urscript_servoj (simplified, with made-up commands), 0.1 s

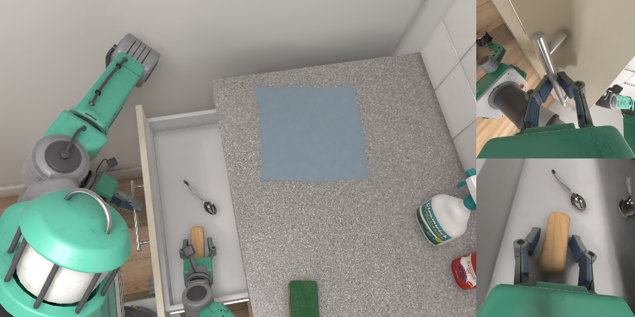R joints 77 -7 48 104 -6 32 94, 257 193 21, 7 77 -63, 100 -9 0, 52. L joints 59 57 3 134 101 -89 49, 106 320 33, 71 -44 -55, 61 0 79, 9. Torso joints 365. Camera 280 -65 1289, 9 36 -93, 98 -18 3
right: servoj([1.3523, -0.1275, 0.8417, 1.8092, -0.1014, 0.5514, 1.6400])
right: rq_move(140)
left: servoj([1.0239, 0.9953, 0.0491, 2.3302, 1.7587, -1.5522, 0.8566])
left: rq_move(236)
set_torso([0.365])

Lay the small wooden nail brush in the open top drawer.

right: servoj([1.3537, -0.1279, 0.8422, 1.8098, -0.1000, 0.5513, 1.6400])
right: rq_move(136)
left: servoj([1.0234, 0.9937, 0.0502, 2.3314, 1.7610, -1.5497, 0.8544])
left: rq_move(255)
